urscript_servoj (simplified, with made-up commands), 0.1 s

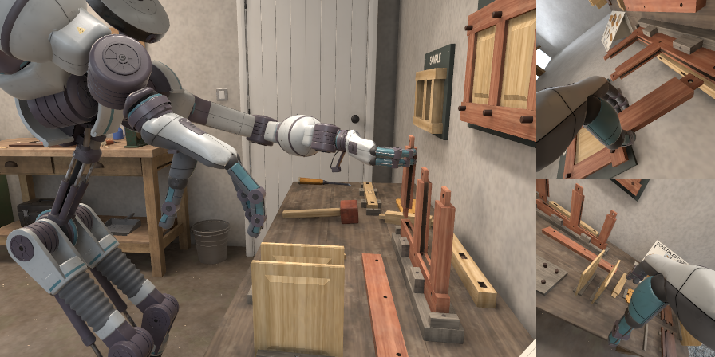R joints 40 133 -34 132 80 -17 46, 512 -489 271, 0 0 -100, 100 0 0, 119, tips 21 -14 152, 30 130 154, 6 130 155. L joints 92 47 -72 108 -4 -24 -14, 886 86 281, 100 5 -3, -5 100 4, 43, tips 22 -25 153, 34 -89 154, 9 -88 154. Torso joints 413. Base. Camera 709 -1045 466, -18 96 -22, 98 18 -2
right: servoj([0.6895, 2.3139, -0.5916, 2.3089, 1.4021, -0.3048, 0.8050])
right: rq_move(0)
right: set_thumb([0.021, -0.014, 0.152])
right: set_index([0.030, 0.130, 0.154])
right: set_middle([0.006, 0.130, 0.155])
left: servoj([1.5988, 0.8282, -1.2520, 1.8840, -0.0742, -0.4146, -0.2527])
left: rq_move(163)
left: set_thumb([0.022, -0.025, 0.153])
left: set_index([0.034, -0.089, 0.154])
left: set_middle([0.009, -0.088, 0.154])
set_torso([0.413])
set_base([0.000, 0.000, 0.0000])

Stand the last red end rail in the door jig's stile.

left: servoj([1.5775, 0.8257, -1.2364, 1.8800, -0.0986, -0.4063, -0.2475])
left: rq_move(195)
left: set_thumb([0.023, -0.051, 0.147])
left: set_index([0.032, -0.076, 0.151])
left: set_middle([0.009, -0.076, 0.150])
set_base([0.000, 0.000, 0.0001])
